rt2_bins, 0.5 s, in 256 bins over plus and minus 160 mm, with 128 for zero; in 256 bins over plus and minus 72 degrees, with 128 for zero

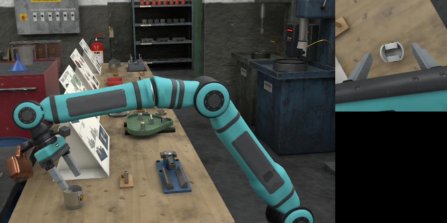R 341 735 89, -38 -32 -87, -64 77 0, 85. Base. Camera -698 1214 603, 74 -61 -27, -64 -77 -2

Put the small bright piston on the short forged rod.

0 128 128 105 123 133 128 59 128 128 128
